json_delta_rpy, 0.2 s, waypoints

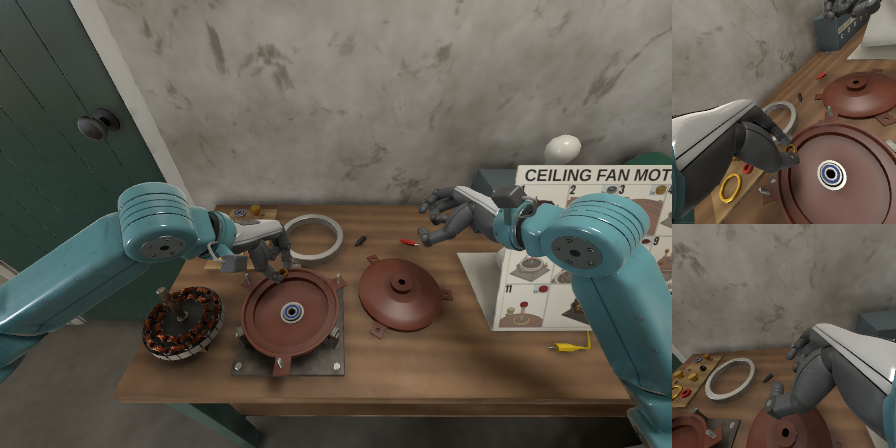R 531 -143 170, 20 74 -64, 97 -26 0, 27, tips 16 18 106, 16 76 108, 6 44 74. L 483 98 99, -9 -24 -97, -93 37 0, 6, tips 15 -32 125, 15 -61 126, 7 -44 69. Base. Head 0 43. Camera 199 0 476, 73 0 -68, 0 -100 0

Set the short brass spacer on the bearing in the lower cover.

{"right": {"position": {"x": 0.0, "y": 0.1, "z": 0.0}, "thumb": {"thumb_x": 0.4, "thumb_y": -0.5, "thumb_z": 0.2}, "index": {"index_x": -0.1, "index_y": 0.1, "index_z": 0.0}, "middle": {"middle_x": 0.0, "middle_y": -0.7, "middle_z": 0.0}}, "left": {"position": {"x": -40.7, "y": -13.8, "z": -16.0}, "rotation": {"roll": -0.5, "pitch": 0.5, "yaw": -7.5}, "grip": 0.00, "thumb": {"thumb_x": 0.4, "thumb_y": -6.6, "thumb_z": -2.1}, "index": {"index_x": 0.4, "index_y": 5.8, "index_z": -1.7}, "middle": {"middle_x": 0.0, "middle_y": 0.0, "middle_z": 0.2}}, "base": {"forward": -0.1, "left": 0.3, "turn_left": 0.0}, "head": {"pan": -0.1, "tilt": -0.1}}
